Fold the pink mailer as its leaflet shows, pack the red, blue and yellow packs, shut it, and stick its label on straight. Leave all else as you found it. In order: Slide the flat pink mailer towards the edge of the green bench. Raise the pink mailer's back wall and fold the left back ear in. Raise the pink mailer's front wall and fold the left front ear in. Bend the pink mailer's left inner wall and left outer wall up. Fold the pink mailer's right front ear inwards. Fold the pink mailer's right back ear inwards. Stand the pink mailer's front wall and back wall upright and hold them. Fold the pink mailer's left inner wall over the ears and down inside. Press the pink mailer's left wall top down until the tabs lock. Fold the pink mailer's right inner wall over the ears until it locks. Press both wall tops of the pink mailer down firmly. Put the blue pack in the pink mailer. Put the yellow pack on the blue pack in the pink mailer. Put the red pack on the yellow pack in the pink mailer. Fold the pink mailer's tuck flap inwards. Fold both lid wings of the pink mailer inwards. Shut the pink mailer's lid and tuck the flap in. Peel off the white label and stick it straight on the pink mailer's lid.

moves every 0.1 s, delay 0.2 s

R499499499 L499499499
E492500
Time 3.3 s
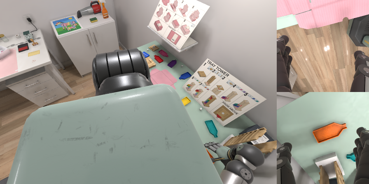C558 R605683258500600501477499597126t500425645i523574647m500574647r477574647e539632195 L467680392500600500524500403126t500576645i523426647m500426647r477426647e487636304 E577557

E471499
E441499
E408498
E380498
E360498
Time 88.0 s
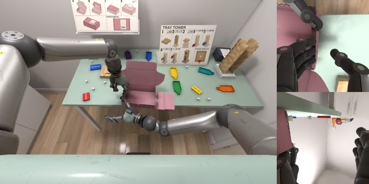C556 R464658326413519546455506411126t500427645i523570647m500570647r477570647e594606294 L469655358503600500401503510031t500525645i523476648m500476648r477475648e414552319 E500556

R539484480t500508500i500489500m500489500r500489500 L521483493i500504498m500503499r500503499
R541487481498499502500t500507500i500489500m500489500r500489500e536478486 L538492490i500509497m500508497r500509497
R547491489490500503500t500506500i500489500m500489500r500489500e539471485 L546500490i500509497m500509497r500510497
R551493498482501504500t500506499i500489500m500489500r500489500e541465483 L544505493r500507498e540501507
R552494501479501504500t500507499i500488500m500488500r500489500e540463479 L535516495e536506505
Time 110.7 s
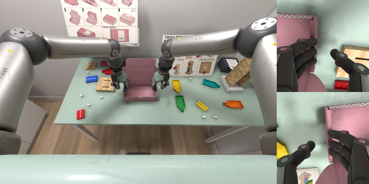C556 R532656365497600501400497501027t500475645i523520645m500520645r477520645e580545322 L471657365503600502400503500027t500525645i523481645m500480645r477481645e420552322 E500556

Ri500511505 Li500489505r500489504
Ri500511505m500510505r500511504 Li500489505m500489505r500488504
Rm500510504r500511504 Li500488505m500489505r500488504
Ri500511504m500510504r500511503 L499520499m500488504r500488504
Ri500511504m500511504r500512503 L499510499i500487504m500488504r500487504e508499502
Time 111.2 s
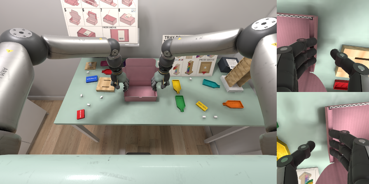C556 R533656366497600501400497501029t500475645i523521646m500522646r477521647e580545322 L470656365503600501400503500028t500525645i523479646m500479646r477479646e419552322 E500556

Ri500512504 L500498499m500488504
L505496499r500489502
Rr500513503 L510499500r500492501
Ri500513504m500512504 L508506500i500496500m500495500r500495500
Rm500512503r500513503 L502512501i500506498m500505498r500506498
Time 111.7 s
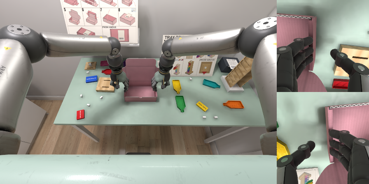C556 R533656364497600500400497500029t500475645i523522646m500522646r477521646e581545321 L471655363501600500400501500038t500525645i523468650m500469650r477468650e421550322 E500556

Rr500513503 L499516502i500509497m500508497r500509497
Ri500512504 L499516501m500508497
L499511501i500507498m500507497r500506498
Li500506498m500506498r500506499
Li500506498m500506498r500506499
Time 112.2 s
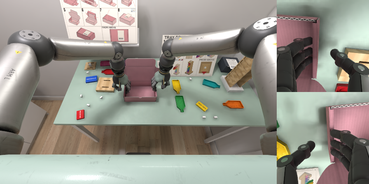C556 R533656364496600500400496500031t500475645i523524647m500524647r477523647e580545321 L472661363500600500400500500033t500525645i523473647m500474647r477474647e423554322 E500556

Li500506499
L496501501i500506499m500506499r500505499
L499496501r500505499
Rm500509503r500511503 L503490501i500506499r500506499
L503484501m500505499
Ri500511504 L501482501i500504499m500504499
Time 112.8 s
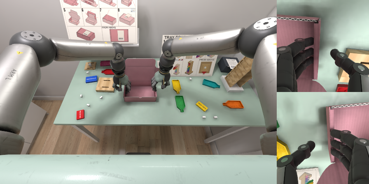C556 R533656364496600500400496500031t500475645i523524647m500524647r477523647e581545321 L473660363500600500400500500030t500525645i523477647m500477646r477477647e423553322 E500556

L495485502i500501500m500501500r500501500
Ri500511504 L490491501i500498501m500498501r500497501
L491496502i500497501m500497501
Lm500497501
Ri500511504 L500504501i500498500r500498500
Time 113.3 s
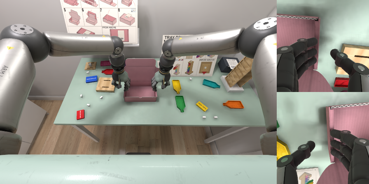C556 R533656364496600500400496500031t500475645i523523646m500523647r477523646e581545321 L471653363500600501400500500027t500525645i523480646m500480646r477480646e420549321 E500556

L500508501
L500512501
L500514501
L500516501e504507502
L498520501e505509502
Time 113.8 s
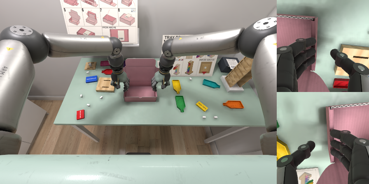C556 R533656364496600500400496500031t500475645i523523646m500523646r477523646e581545321 L470655363500600500400500500029t500525645i523478647m500478647r477477647e421551322 E500556

L497520501i500497502m500496502r500497502e505510502
Li500495503r500495503e504510501
Rm500509504 Li500494503m500493503r500494503
Li500493504m500492504r500493504
Li500492504m500491504r500492504
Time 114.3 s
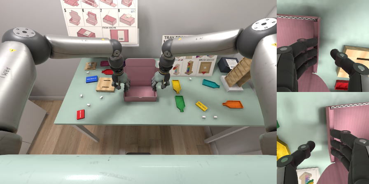C556 R533657365496600501400496501031t500475645i523523647m500524647r477523647e580545322 L471657364502600501400502500026t500525645i523481644m500482644r477481644e421552323 E500556

Rm500508503 L496519501i500491504m500490504r500491504
L496521501i500491504m500490504r500491504
Rr500510502 Li500490504m500489504r500490504
R501522498
R501512498r500505501 L497512501i500489505m500488504r500489504
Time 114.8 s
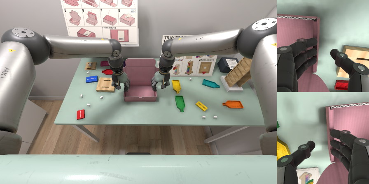C556 R533656366496600501400496501031t500475645i523523647m500523647r477524647e580545322 L471657365502600501400502500027t500525645i523480645m500480645r477480645e420552323 E500556

R501500498r500494498 L497500501i500489505m500488505
R500489498r500491498 L499489501
R500479498i500505501m500505501r500492498 L499479499r500494502
R514471492i500493497m500496498e512478494 L487472492i500504498m500505498r500504499e488480496
R528472486i500491497m500493498 L472472486i500507497m500508497r500507498
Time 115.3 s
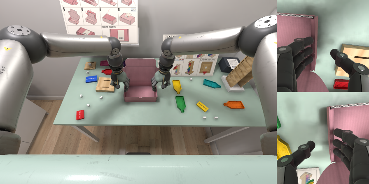C557 R533653362499600499400499501038t500475645i523533650m500530650r477526647e581541317 L471653362501600500400501500038t500525645i523470650m500469650r477470649e419547318 E500556

R535476485i500492497m500493498 L465476486i500507497
R537478487 L464478489m500504498r500504498
R536480489m500498499 L464480490r500502499
R534481490e530497483 L467481490
R523487492 L478487492
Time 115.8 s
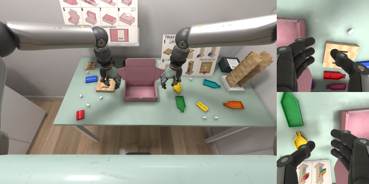C556 R549639357500600501400500501031t500475645i523524647m500523647r477523647e598531310 L455640357500600501400500500031t500525645i523476647m500476647r477476647e402539312 E500556

L492495496
hold
hold
hold
hold
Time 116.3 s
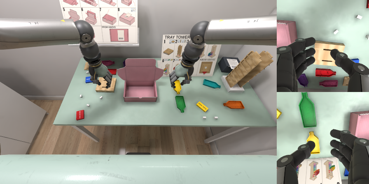C556 R557635355500600500400500501030t500475645i523523647m500523647r477523647e604531307 L447635355500600500400500500030t500525645i523476647m500477646r477477647e397537309 E500556

R500499497
L500500498
hold
hold
R501497487500499500500 L492497486
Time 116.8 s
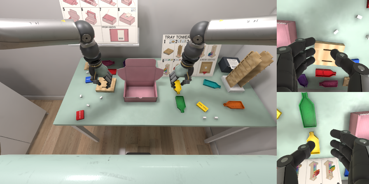C556 R557635355500600500400500501030t500475645i523523647m500523647r477523647e604531306 L447635355500600500400500500030t500525645i523476647m500477646r477477647e397537309 E500556

R503494474 L484494473e478495485
R505491468 L480492467e474495481
R504491470 L481492470e477497482
R502495482 L488495482499500500500
R501500494
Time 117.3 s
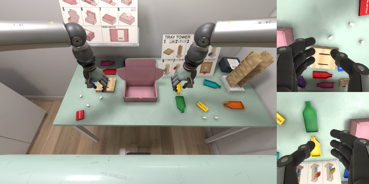C556 R558633346500600500400500500030t500475645i523523647m500523647r477523647e609529302 L442633346500600501400500500030t500525645i523476647m500477646r477477647e388535303 E500556

hold
hold
hold
L500499497
R500498497 L500498497
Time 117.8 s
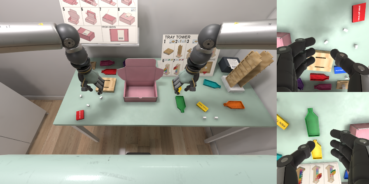C556 R559632342500600500400500500030t500475645i523523647m500523647r477523647e612529300 L439632342500600500400500500030t500525645i523476647m500477646r477477647e385534300 E500556

R500498498 L499498498
hold
L500500499
hold
hold
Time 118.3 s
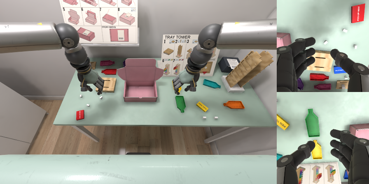C556 R559632342500600500400500500030t500475645i523523647m500523647r477523647e612529300 L439632342500600500400500500030t500525645i523476647m500477646r477477647e385534300 E500556

B503500500
B513499499
B525498497
B534498496
B535498496
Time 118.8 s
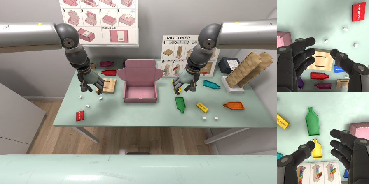C556 R559631343500600501400500500030t500475645i523523647m500523647r477523647e612529303 L439632343500600500400500500030t500525645i523476647m500477646r477477647e385535303 E500556

B530498497
B518499498
hold
hold
hold
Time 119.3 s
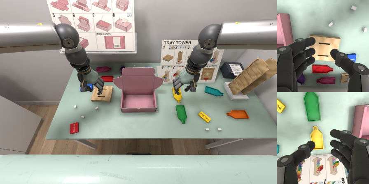C557 R559632340500600499400500500030t500475645i523523647m500523647r477523647e612529297 L439632340500600499400500500030t500525645i523476647m500477646r477477647e384534296 E500556

hold
hold
hold
hold
hold
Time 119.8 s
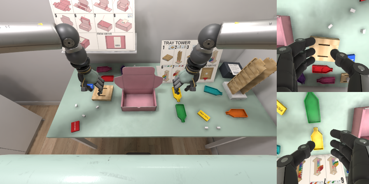C556 R559632342500600500400500500030t500475645i523523647m500523647r477523647e612529300 L439632342500600500400500500030t500525645i523476647m500477646r477477647e385534300 E500556

hold
hold
R517509492500492500500t500497500i500503500m500503500r500503500 L489507511500513500500t500503500i500497500m500497500r500497500
R533519483500484500500t500494500i500506500m500507500r500506500 L478515522500525500500t500507500i500494500m500493500r500493500
R540523479500482500500t500491500i500510500m500510500r500510500 L474518525500529500500t500510500i500490500m500490500r500490500
